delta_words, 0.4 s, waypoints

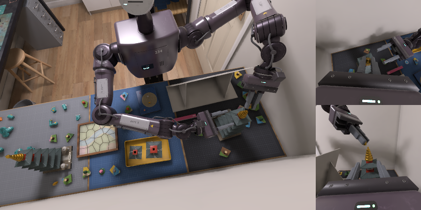R 257 659 201, 96 0 27, 27 0 -96, 50. L 328 590 230, -15 75 -65, -98 0 22, 13. Base. Camera 897, -7 92 38, 100 8 0

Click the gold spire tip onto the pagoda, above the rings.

R right 0 L left 2 down 1 near 13 tipleft 1 close 13 B500500500
